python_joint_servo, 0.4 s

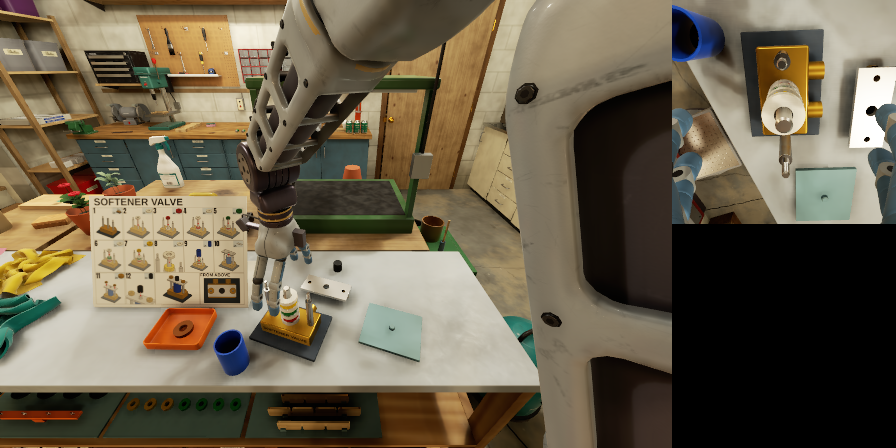R joints -37 18 110 0 51 56, 660 297 175, 0 1 -100, 94 -33 0, 126, tips 18 -74 146, 18 74 146, -18 74 146, -18 -74 146. Torso joints 439. Camera 288 190 551, 84 0 -54, 0 -100 0
arm.servo_j([-0.647, 0.319, 1.925, 0.003, 0.890, 0.983])
arm.gripper.move(0.126)
arm.move_thumb(0.018, -0.074, 0.146)
arm.move_index(0.018, 0.074, 0.146)
arm.move_middle(-0.018, 0.074, 0.146)
arm.move_ring(-0.018, -0.074, 0.146)
torso.move(0.439)

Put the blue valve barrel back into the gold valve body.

arm.servo_j([-0.755, 0.294, 1.873, 0.002, 0.967, 1.091])
arm.gripper.move(0.104)
arm.move_thumb(0.018, -0.058, 0.147)
arm.move_index(0.018, 0.060, 0.147)
arm.move_middle(-0.018, 0.059, 0.147)
arm.move_ring(-0.018, -0.059, 0.147)
